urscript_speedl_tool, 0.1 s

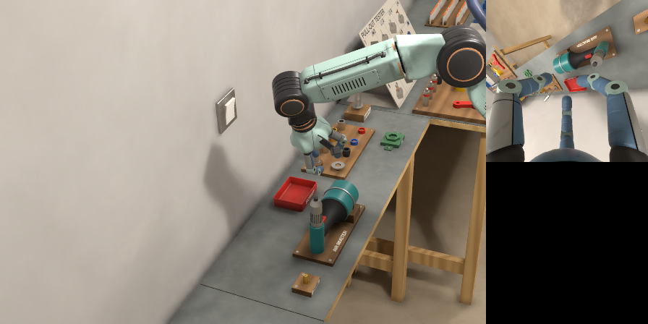R 119 879 1352, 29 89 35, -95 31 -1, 41, tips 0 -34 145, 23 13 144, -23 13 144. Base. Camera 1983, -4 54 84, 100 8 0

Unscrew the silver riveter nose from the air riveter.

speedl(in_tool([0.076, 0.066, 0.038, -0.21, 0.67, 1.73]), a=5)
rq_move(225)
set_thumb([0.000, 0.130, -0.052])
set_index([-0.149, -0.092, -0.071])
set_middle([0.149, -0.093, -0.071])
set_base([0.000, 0.000, 0.00])
